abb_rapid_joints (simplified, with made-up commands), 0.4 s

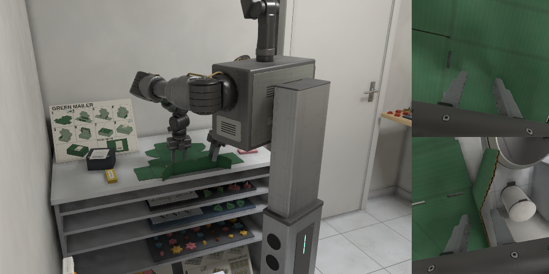R joints 90 13 -122 120 -49 -23 118, 393 -63 64, 8 23 -97, -94 33 0, 34. L joints 88 2 -122 86 -53 -9 -26, 532 35 36, 16 -6 -98, -35 -94 0, 44. Torso joints 835. Base. Camera -750 969 728, 71 -62 -34, -66 -75 -1
T_ROB_R: MoveAbsJ [89.9,13.2,-122.0,120.0,-48.9,-22.5,118.1], v10, fine, tool0;
T_ROB_R: g_MoveTo 34.0;
T_ROB_L: MoveAbsJ [88.1,2.0,-122.0,86.3,-53.4,-9.1,-26.0], v10, fine, tool0;
T_ROB_L: g_MoveTo 44.1;
Set_torso [835.4];
Set_base [0.0,0.0,0.0];

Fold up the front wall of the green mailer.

T_ROB_R: MoveAbsJ [89.6,13.3,-122.1,119.8,-48.8,-22.8,117.8], v10, fine, tool0;
T_ROB_R: g_MoveTo 0.0;
T_ROB_L: MoveAbsJ [88.2,2.0,-122.0,86.6,-53.5,-9.1,-25.9], v10, fine, tool0;
Set_base [-0.1,0.0,0.0];
